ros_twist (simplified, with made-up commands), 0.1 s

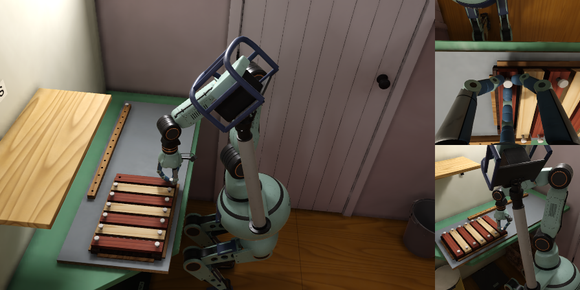R 247 91 73, -3 3 -100, 58 81 0, 16, tips 0 -15 147, 14 8 147, -14 8 146. Base. Camera 182 1256 1262, -7 -76 -65, -100 3 6

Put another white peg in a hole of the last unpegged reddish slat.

twist: {linear: {x: 0.003, y: -0.017, z: 0.059}, angular: {x: 0.00, y: 0.00, z: 0.00}}
gripper: {position: 0.038}
thumb: {thumb_x: 0.000, thumb_y: -0.023, thumb_z: -0.002}
index: {index_x: 0.017, index_y: 0.014, index_z: 0.008}
middle: {middle_x: -0.019, middle_y: 0.014, middle_z: 0.008}
cmd_vel: {linear: {x: 0.000, y: 0.000}, angular: {z: 0.00}}
